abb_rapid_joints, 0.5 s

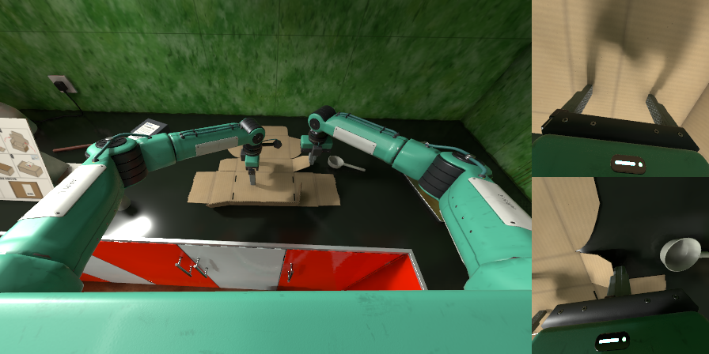R joints 67 29 -79 72 71 -84 45, 692 -192 37, 0 0 -100, -4 -100 0, 0. L joints 72 15 -92 71 75 -78 -36, 656 44 15, 0 1 -100, -100 5 0, 101. Torso joints 710. Base. Head 0 52. Camera 129 -2 654, 62 0 -79, -1 -100 0
T_ROB_R: MoveAbsJ [67.1,28.6,-78.6,72.0,70.6,-83.7,44.6], vmax, fine, tool0;
T_ROB_R: g_MoveTo 0.0;
T_ROB_L: MoveAbsJ [72.0,15.3,-92.3,70.7,75.3,-78.0,-35.6], vmax, fine, tool0;
T_ROB_L: g_MoveTo 100.8;
Set_torso [709.5];
Set_base [0.0,0.0,0.0];
Set_head [-0.3,51.9];

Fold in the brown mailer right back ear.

T_ROB_R: MoveAbsJ [68.1,23.4,-75.7,71.8,72.8,-83.9,48.0], vmax, fine, tool0;
T_ROB_R: g_MoveTo 0.2;
T_ROB_L: MoveAbsJ [71.5,15.1,-92.6,70.4,74.9,-77.4,-35.7], vmax, fine, tool0;
T_ROB_L: g_MoveTo 101.0;
Set_base [0.1,0.1,0.0];
